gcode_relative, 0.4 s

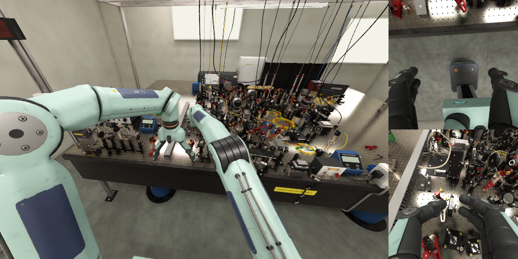R 875 63 1076, 67 -5 -74, -2 -100 6, 26, tips 0 -26 176, 15 22 178, -15 23 178. L 507 162 1147, 0 0 -100, 0 -100 0, 152, tips 0 92 177, 15 -91 178, -15 -91 178. Camera 58 11 1626, 82 10 -57, 12 -99 0

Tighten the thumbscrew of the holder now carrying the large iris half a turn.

T1 G91 G1 X0.9 Y-5.0 Z29.6 A-6.9 B-3.2 C11.2 S61.8
T1 M100 (thumb) 0.0 -14.3 0.0
T1 M100 (index) 0.0 15.0 0.0
T1 M100 (middle) 0.0 14.1 -0.2
